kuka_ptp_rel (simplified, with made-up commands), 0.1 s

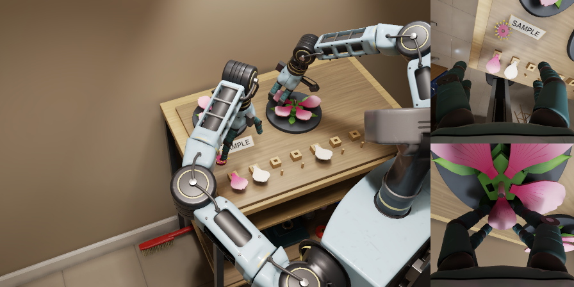R joints -53 139 29 85 -57 45 96, 591 -313 71, 28 8 -95, -26 96 1, 37, tips 19 -26 131, 19 27 131, -19 27 131, -19 -26 131. L joints 97 8 -82 74 -85 101 -23, 487 -20 176, 0 0 -100, 0 -100 0, 112, tips 19 66 131, 19 -66 131, -19 -66 131, -19 66 131. Torso joints 652. Base. Camera -89 569 1132, 48 -43 -76, -67 -74 -1

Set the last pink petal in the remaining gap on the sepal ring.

R: PTP_REL {A1 1.00, A2 -0.28, A3 0.36, A4 0.29, A5 0.36, A6 1.14, A7 -1.07}
R: GRIP(40.7)
R: SET_thumb({thumb_x 0.2, thumb_y -2.1, thumb_z -0.1})
R: SET_index({index_x 0.0, index_y 1.5, index_z 0.0})
R: SET_middle({middle_x 0.0, middle_y 0.9, middle_z 0.0})
R: SET_ring({ring_x 0.0, ring_y -1.4, ring_z 0.0})
